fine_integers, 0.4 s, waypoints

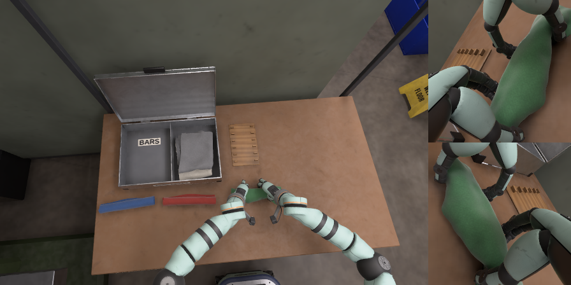R 627 -48 865, 0 0 -100, 89 45 0, 51, tips 13 7 105, 18 71 105, 4 71 105. L 628 51 865, -1 0 -100, -89 46 0, 50, tips 12 -8 104, 18 -70 105, 4 -71 105. Base. Camera 489 180 1891, 34 -4 -94, -9 -100 0
62674,-4755,86485,-16437,-26770,-73,5077,1262,744,10477,1760,7101,10546,360,7062,10526,62776,5111,86501,16262,-26796,-19,5010,1244,-781,10446,1757,-7044,10510,363,-7059,10548,0,0,0

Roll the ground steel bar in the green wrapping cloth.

62620,-5106,89882,-16315,-26844,-79,5074,1270,755,10479,1757,7087,10545,365,7036,10564,62697,5036,89817,16384,-26735,81,5005,1252,-793,10448,1760,-7051,10507,369,-7039,10567,-18,-11,0
